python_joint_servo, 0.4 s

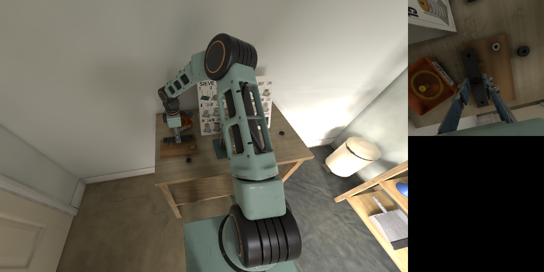R joints 3 52 30 89 -32 48 -50, 555 168 40, 0 0 -100, -100 -1 0, 34. Torso joints 340. Base. Head -10 50. Camera -4 122 692, 63 -11 -77, -17 -98 0
arm.servo_j([0.044, 0.903, 0.525, 1.560, -0.562, 0.837, -0.877])
arm.gripper.move(0.034)
torso.move(0.340)
base.move(0.000, 0.000, 0.000)
head.move(-0.174, 0.872)

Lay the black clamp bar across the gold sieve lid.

arm.servo_j([0.048, 0.892, 0.529, 1.563, -0.557, 0.844, -0.880])
arm.gripper.move(0.023)
